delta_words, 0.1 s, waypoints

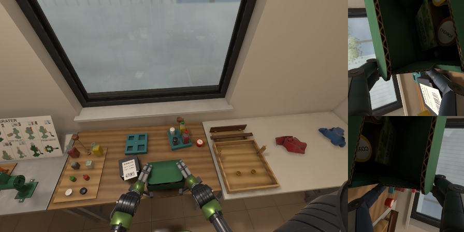R 46 828 357, -46 28 85, -30 -94 14, 81, tips 0 -50 145, 12 49 147, -12 47 147. L -150 829 337, 26 28 92, -27 94 -21, 81, tips 0 50 145, 12 -49 147, -12 -48 147. Base. Camera 971, 0 74 68, 100 0 0

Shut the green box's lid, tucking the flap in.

R right 3 down 1 near 2 tipaway 1 tipright 1 close 5t500505501i500499499m500496500 L left 1 down 2 near 3 cw 1 tipleft 1 close 1t500500501i500501500m500500500 B500500500
